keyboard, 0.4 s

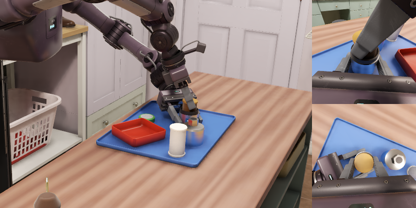R 124 499 1401, 41 91 3, 8 0 -100, 44. L 126 558 1397, 38 39 -84, -91 0 -42, 58. Base. Camera 591, 2 34 94, 100 -5 0

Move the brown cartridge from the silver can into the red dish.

R> d1 r29 w1 x6 L> x10
